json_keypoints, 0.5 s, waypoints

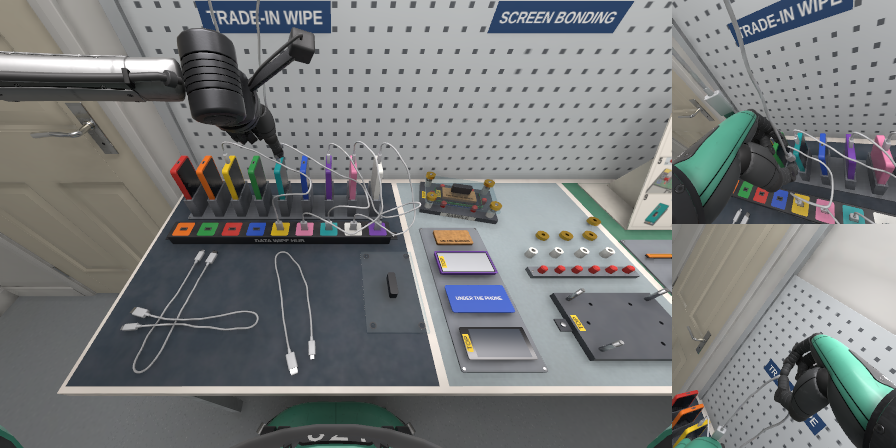R 531 138 520, 43 38 -82, 63 53 57, 0, tips 18 40 107, 20 52 108, 7 45 64, -10 43 57, -21 42 52. L 533 116 249, 32 -22 -92, -84 -51 -17, 15, tips 15 -25 124, 15 -68 125, 6 -43 74, -10 -40 66, -21 -39 59. Base. Head 0 43. Camera 118 0 488, 67 0 -74, 0 -100 0
{"right": {"points": [479.8, 92.3, 618.1, 525.0, 132.2, 513.9, 537.5, 142.9, 525.3], "thumb": [18.0, 39.9, 106.9], "index": [19.7, 52.5, 108.3], "middle": [6.6, 44.5, 64.1], "ring": [-9.9, 42.9, 57.3], "little": [-21.3, 41.5, 52.0]}, "left": {"points": [494.6, 141.9, 359.2, 518.3, 106.9, 245.5, 548.0, 124.9, 251.6], "thumb": [15.2, -25.4, 123.8], "index": [15.0, -67.9, 125.1], "middle": [6.5, -43.3, 73.6], "ring": [-10.1, -40.1, 65.8], "little": [-21.0, -38.9, 59.3]}, "base": [0.0, 0.0, 0.000], "head": [-0.001, 0.756]}

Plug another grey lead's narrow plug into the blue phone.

{"right": {"points": [479.9, 92.0, 618.1, 525.0, 132.0, 513.9, 537.6, 142.6, 525.3], "thumb": [17.8, 44.9, 103.9], "index": [20.3, 47.5, 105.3], "middle": [6.6, 44.5, 64.2], "ring": [-10.0, 42.9, 57.3], "little": [-20.9, 41.5, 52.0]}, "left": {"points": [497.8, 145.7, 351.3, 521.4, 110.5, 237.6, 551.5, 128.8, 243.8], "thumb": [15.2, -24.9, 124.2], "index": [15.2, -68.3, 125.5], "middle": [6.5, -43.3, 74.6], "ring": [-10.0, -40.1, 66.8], "little": [-20.9, -38.9, 60.4]}, "base": [0.1, 0.1, 0.000]}
